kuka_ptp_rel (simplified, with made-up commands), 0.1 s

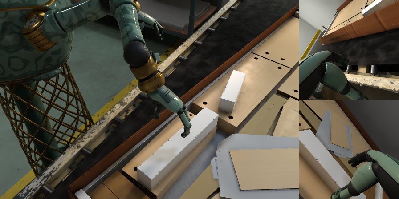R joints 114 -1 -77 95 -84 50 125, 383 -479 167, -1 0 -100, 67 -75 -1, 74, tips 13 -4 104, 18 83 105, 3 83 105. L joints 134 -5 53 101 90 52 -76, 409 -35 154, 0 0 -100, -100 0 0, 81, tips 13 10 103, 18 -89 104, 3 -89 105. Torso joints 658. Camera 240 -940 688, 14 73 -67, 98 -20 -1

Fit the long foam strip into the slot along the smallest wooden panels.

R: PTP_REL {A1 -1.40, A2 0.27, A3 -0.17, A4 -2.67, A5 -1.54, A6 -0.74, A7 4.75}
R: GRIP(74.6)
L: PTP_REL {A1 0.06, A2 0.03, A3 0.01, A4 0.10, A5 -0.03, A6 -0.01, A7 0.07}
